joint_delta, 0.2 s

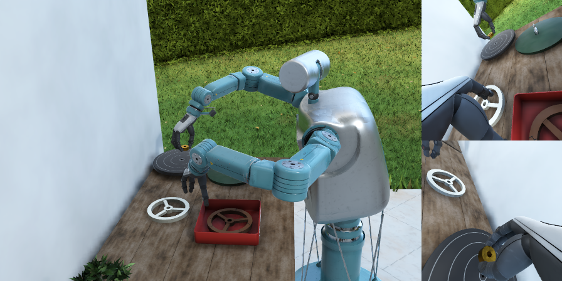R joints 123 24 -105 81 -85 50 -160, 648 -49 109, 0 0 -100, 77 63 0, 24, tips 15 27 124, 24 66 125, 7 66 125. L joints 133 76 -112 109 108 -58 -17, 519 318 93, -2 1 -100, -69 73 2, 96, tips 15 13 123, 24 -101 126, 7 -107 125. Torso joints 162. Base. Camera 208 1507 800, 19 -90 -38, -98 -18 -6

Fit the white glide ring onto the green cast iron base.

R504501502501502503500485t502520494i498489497m500493497 L531422444517313559866500t500500500i500496498m500500500 T498
